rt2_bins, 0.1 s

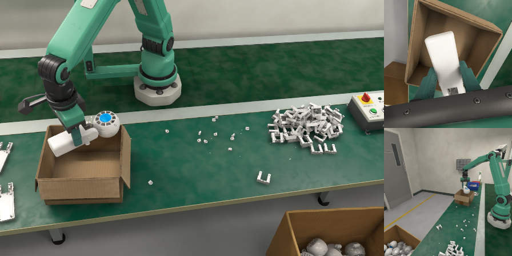R 361 -271 192, -4 3 -100, -90 -43 2, 42. Camera 1070 -160 952, -66 19 -73, 20 98 7

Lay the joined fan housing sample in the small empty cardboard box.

0 127 125 128 129 131 124 181
